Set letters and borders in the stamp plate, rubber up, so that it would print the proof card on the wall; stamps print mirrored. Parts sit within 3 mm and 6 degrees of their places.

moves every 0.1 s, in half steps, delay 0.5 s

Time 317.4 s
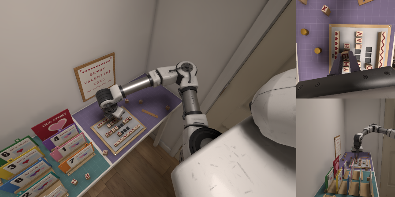C549 R485682365516595525584500446019e558605379

R500526500500500500500
R500512500
hold
R500502500
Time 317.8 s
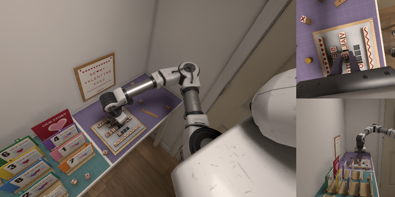C549 R491683361520596521572500431019e561606379

hold
hold
hold
R500508500
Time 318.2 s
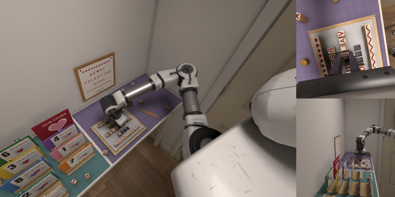C549 R491688360520596521572500431019e560608380

R501516502
R501520502e496518502
R498518501
R500512500
R500504500
hold
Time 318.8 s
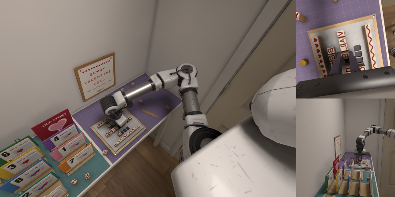C549 R491689361520596521572500431019e560609380

hold
R500502500500502500510
R500502500500502500508
hold
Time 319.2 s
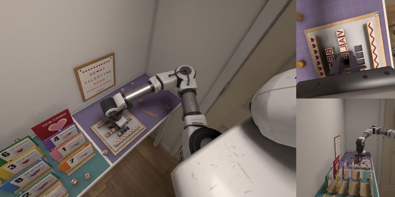C549 R491692361520596521572500431019e560611380

hold
R500484500
R500456500
R501446502500498500505
R501460506500496500500
R500478526500486500500
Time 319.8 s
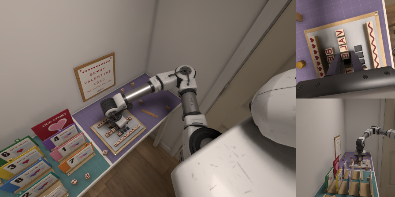C549 R491692361520596521572500430029e560611380

R496488556500470500500
R491490586500452500500
R489492611500440500500
R488494625500432500500
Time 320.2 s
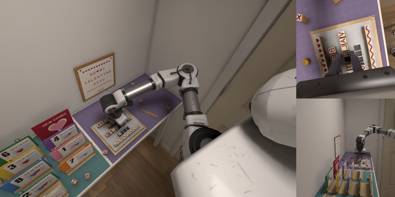C549 R491685361520596521572500431027e561607380

R490496628500428500500
R489498627501428502500
R489504627501430502500
R488508625501430502500
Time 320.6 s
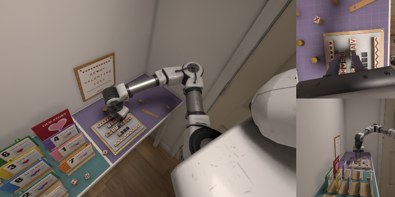C549 R489681375514596526588500452032e569605379

R489510620501432502500
R492516602501444502500
R493526570503460501500
R493528540503476501500
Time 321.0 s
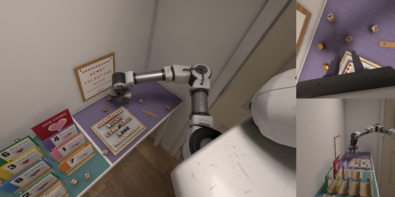C549 R488680401500596529600500501032e577607378

R496520517
R497508503500498500500
R500502500
hold
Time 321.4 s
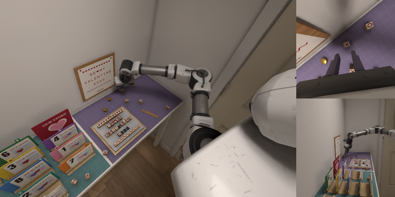C549 R486683423488596526592500540032e578612379

hold
hold
R498518501
R498534501
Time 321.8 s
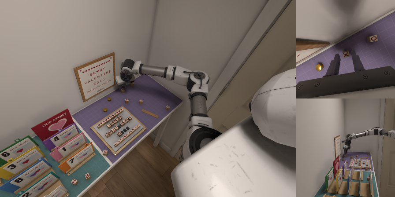C549 R486687428485596525587500550032e577616379

R498536501
R499524498500500500468
R500512500
hold
R500502500
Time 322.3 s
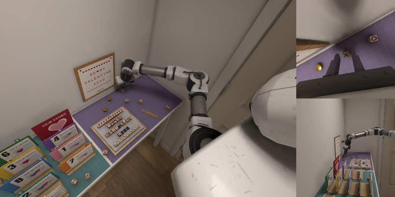C549 R486688428485596525587500550032e577616379

hold
hold
R501496497500502500500
R505472481500510500500
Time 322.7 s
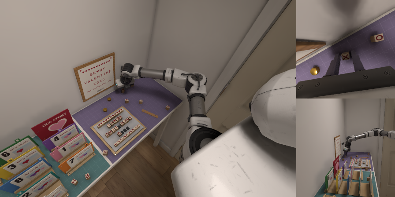C549 R485694428485596525587500550031e576619380

R510446458500522500500
R516438421500540500500
R524450389499556498500e518454490
R527468371499566498500
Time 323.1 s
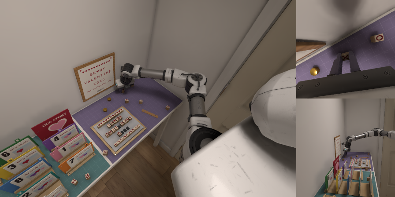C549 R485694428485596525587500550019e576619380

R528486364497570499500
R529496361497572499500
R529502361499572498500
R529508359499572498500e464498507
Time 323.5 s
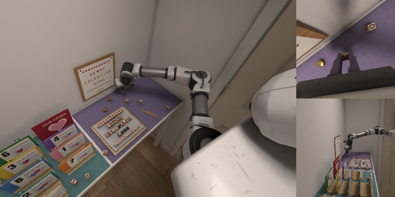C549 R488683416491595529595500530019e580610378

R528510364499570498500e456508508
R524510383499562498500
R520512409499548498500
R511526445497530499500
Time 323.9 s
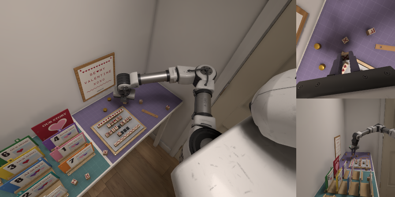C549 R494680388505596529598501480019e577604377

R502536475
R499528494
R499512498500500500500
hold
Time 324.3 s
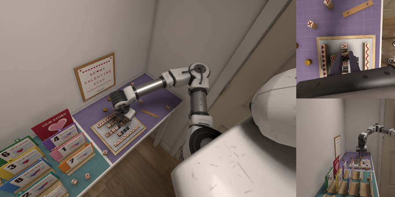C549 R499682361518595524578501438019e569605379

hold
hold
R500508500
R501516502
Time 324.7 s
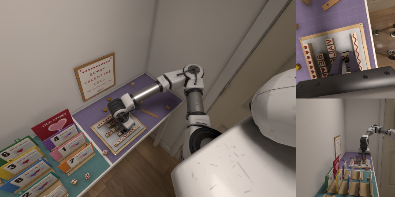C549 R500687356521596521572499431019e567608380

R501520502
R500520500
hold
R500504500
hold
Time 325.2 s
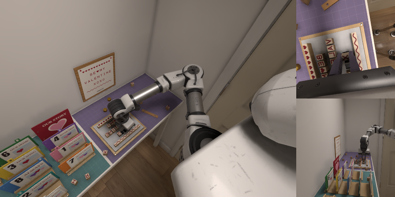C549 R500688356520596521572500431019e567609380

hold
R500502500500502500510
R500502500500502500508
hold
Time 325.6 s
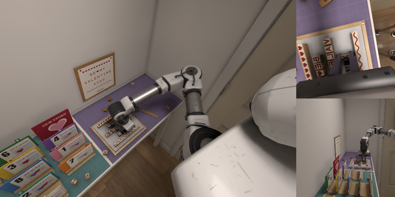C549 R500692356520596521572500431019e566610380

hold
hold
hold
R500484500
R500456500
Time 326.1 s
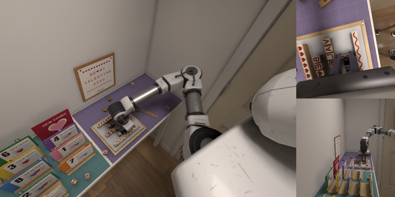C549 R500692356521596521572500431025e566610380

R509446505501500502505
R523458514499500503500
R546474530495502504500
R572484550492504506500e622502476
R592490563489504509500
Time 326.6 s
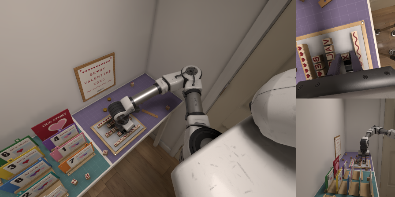C549 R500691356521596521572500430027e567610380

R602492569490506511500
R603494571490506511500
R605498572491506508500
R605502572491506510500
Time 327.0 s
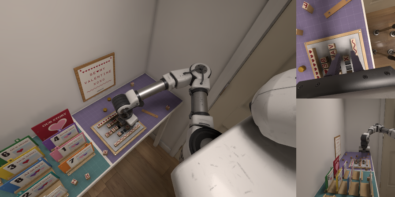C549 R506681361518596519571500430032e583605376

R603504573490506511500
R603506571491504510500
R599510568491504510500
R583518556492504508500
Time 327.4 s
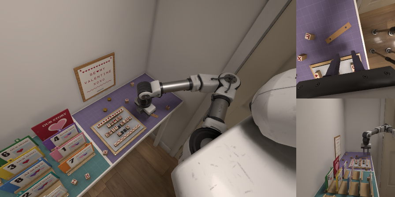C549 R525680374512599512569500427032e607607366

R556530539496504506500
R529532522499502503500
R513522510
hold
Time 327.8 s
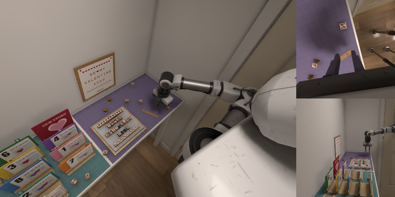C549 R548680389505600504566500425032e627610351

R500502500500500500500
hold
hold
R498518501
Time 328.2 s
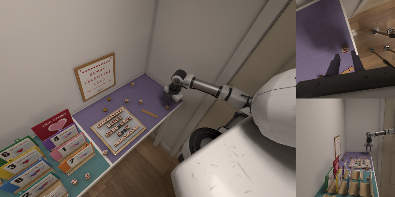C549 R561686398500600500564500423032e633616344

R498532501
R500534500
R500526500500500500468e499520503
R500514500
hold
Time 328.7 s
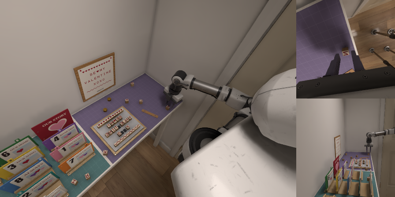C549 R561687398500600500564500423032e633617344

hold
hold
hold
R497496499
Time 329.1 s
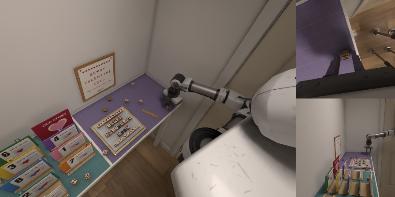C549 R561693398500600500564500423032e633620345

R485470491
R465446480500498500500
R436438462
R410446447499496498500
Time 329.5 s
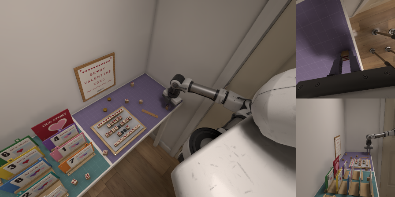C549 R561694398500600500564500423019e633620345

R391466438499494498500
R385484434500494500500
R385494434
R385498436498496501500e414502568
